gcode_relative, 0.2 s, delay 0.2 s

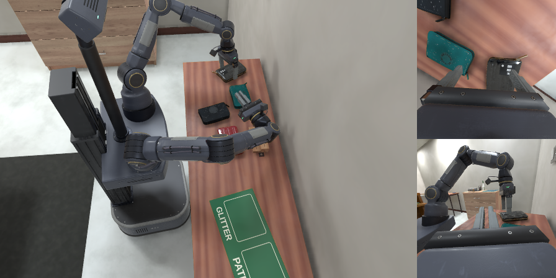R 521 2 153, -37 92 12, 93 37 0, 8. L 533 230 77, 5 -16 -99, -35 92 -17, 110. Base. Camera 193 -875 1210, 12 53 -84, 98 -20 1

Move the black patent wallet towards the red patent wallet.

T1 G91 G1 X-0.1 Y0.3 Z0.0 A0.0 B0.0 C0.0 S9.0
T2 G91 G1 X8.4 Y13.8 Z0.0 A0.2 B0.0 C1.1 S110.0
